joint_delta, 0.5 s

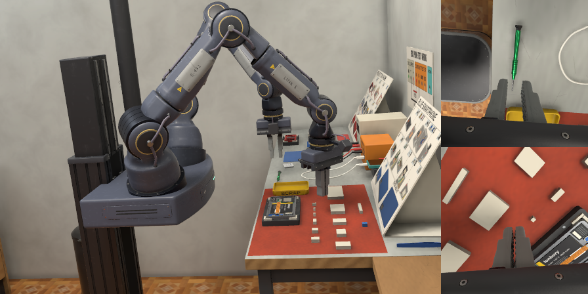R joints -29 53 -25 90 5 46 54, 503 -95 844, -4 4 -100, -71 -70 0, 3. L joints 21 24 19 124 -46 41 -56, 362 242 870, 0 1 -100, 100 -1 0, 17. Torso joints 507. Base. Camera 486 -1441 1286, -18 96 -22, 98 16 -10

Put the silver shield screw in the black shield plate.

R406501533602538435580503 L500501500499500500500500 B500500500
